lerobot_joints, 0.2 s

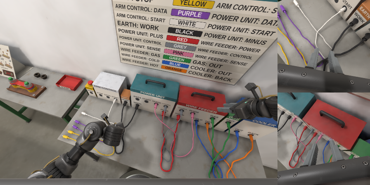R joints 66 88 -82 129 -42 -15 93, 434 -413 315, 51 28 -81, 47 -88 0, 34. L joints 9 13 -37 115 -65 -104 123, 412 150 134, 52 21 -83, 38 -93 0, 27. Torso joints 930. Base. Head 0 51. Camera 125 -1 820, 62 0 -78, 0 -100 0
{"right_j1.pos": 66.0, "right_j2.pos": 87.7, "right_j3.pos": -82.2, "right_j4.pos": 128.8, "right_j5.pos": -41.7, "right_j6.pos": -15.4, "right_j7.pos": 93.2, "right_grip.pos": 31, "left_j1.pos": 8.9, "left_j2.pos": 13.3, "left_j3.pos": -37.1, "left_j4.pos": 114.6, "left_j5.pos": -65.3, "left_j6.pos": -104.5, "left_j7.pos": 123.3, "left_grip.pos": 25, "t1.pos": 930.2, "forward.pos": 0.0, "left.pos": 0.0, "turn_left.pos": 0.0, "pan.pos": -0.1, "tilt.pos": 51.4}

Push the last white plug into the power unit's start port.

{"right_j1.pos": 66.0, "right_j2.pos": 87.8, "right_j3.pos": -82.2, "right_j4.pos": 128.8, "right_j5.pos": -41.7, "right_j6.pos": -15.4, "right_j7.pos": 93.2, "right_grip.pos": 31, "left_j1.pos": 10.2, "left_j2.pos": 15.1, "left_j3.pos": -33.4, "left_j4.pos": 111.6, "left_j5.pos": -63.0, "left_j6.pos": -102.5, "left_j7.pos": 123.7, "left_grip.pos": 25, "t1.pos": 930.2, "forward.pos": 0.0, "left.pos": 0.0, "turn_left.pos": 0.0, "pan.pos": -0.1, "tilt.pos": 51.3}
